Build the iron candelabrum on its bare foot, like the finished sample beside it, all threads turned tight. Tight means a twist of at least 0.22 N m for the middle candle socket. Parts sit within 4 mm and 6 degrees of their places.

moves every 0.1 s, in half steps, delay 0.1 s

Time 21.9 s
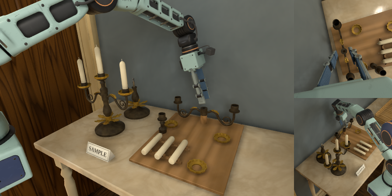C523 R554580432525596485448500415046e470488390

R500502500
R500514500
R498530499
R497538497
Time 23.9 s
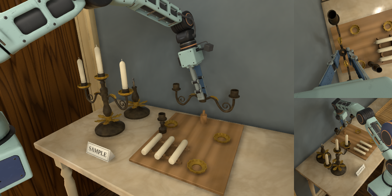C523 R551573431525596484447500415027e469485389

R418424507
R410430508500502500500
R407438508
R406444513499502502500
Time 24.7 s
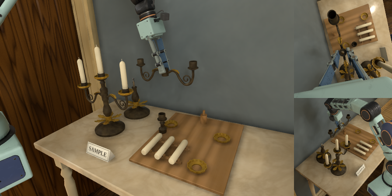C523 R513547438525596484445500416027e444456384

R416476563
R421486572499502502500
R426496579
R430506584
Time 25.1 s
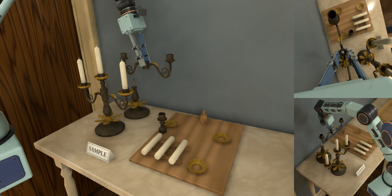C523 R495543452524595483444499417027e437455388

R433520580501502498500
R442536569
R463544545502500501500
R482544521502500501500e492522522
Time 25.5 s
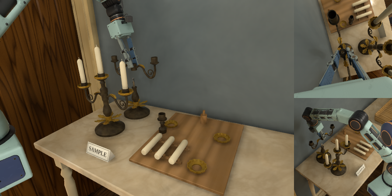C523 R483547467525595482443500418027e433464400

R496526505
hold
hold
hold
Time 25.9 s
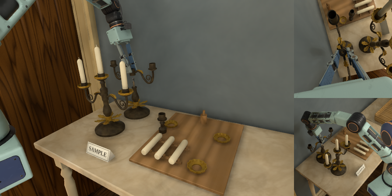C523 R480554470524595483443500418027e432467403

hold
hold
R500508500
R500520500
R501528498
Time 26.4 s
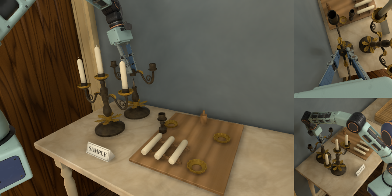C523 R480555470524596483443500418027e432467403

R500528500
R498536499
R498544499
R500540500
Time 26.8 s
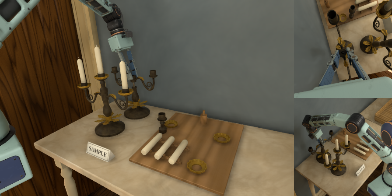C523 R481562470524596483443500418027e433469404

R500528500500500500516
R500512500
hold
hold
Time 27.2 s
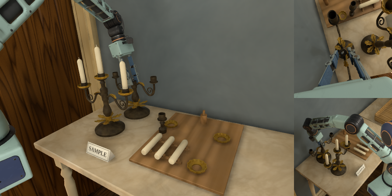C523 R481568470524595483443500418042e433471406

hold
hold
R509480492
R518460484500498500500
R530442470502488504500
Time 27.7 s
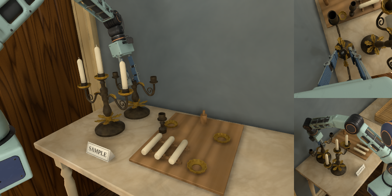C523 R481567470524595483443500418044e434470405

R537436455504478508503
R543438439505476509500
R545448428505474509500
R544462422504474511500
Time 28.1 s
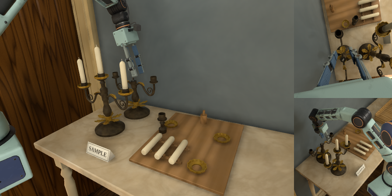C523 R489554460522597489454500411047e437460393

R545474418504474511500
R545492415504472511500
R543510414501472511500
R542528418501474511500
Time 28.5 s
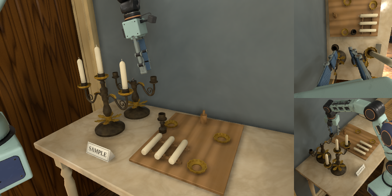C523 R499548443516599496474500404047e441450377

R540542421501472511500
R535556430501472511500
R530570439500470513500
R522580458498472512500
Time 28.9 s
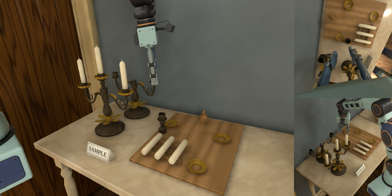C523 R507557426508600500494500400047e448450368

R513582475499476510500
R504572485499482507500
R501552493
R501524498
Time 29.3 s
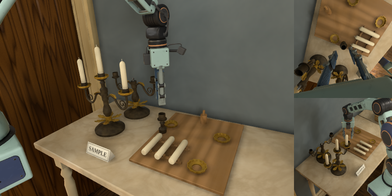C523 R510574419500600500512500401047e458456367

hold
R500500500
R500500500500498500500
hold
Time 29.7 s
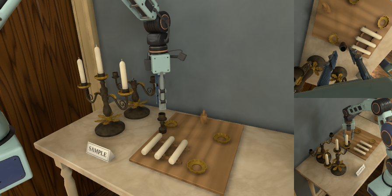C523 R510577419500600500513500401047e459458368

R500498500
hold
hold
R500520500e501506511
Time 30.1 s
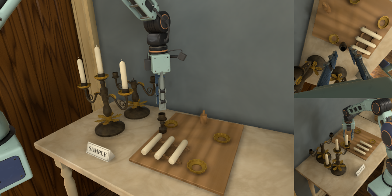C523 R510577419500600500514500401047e459457368

R501540498
R501548498
R501542498500502500460
R500526500501502498460
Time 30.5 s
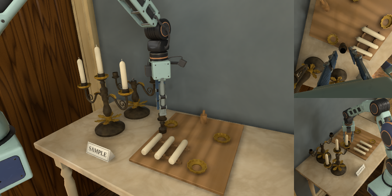C523 R511584418499600500514500401047e461460370

R500510500501500498460
R500500500498500499460
hold
R500500500500500500500
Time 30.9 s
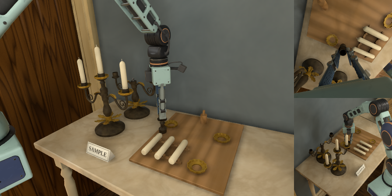C523 R510587418500600500513500401027e462462371

hold
hold
hold
R500474500
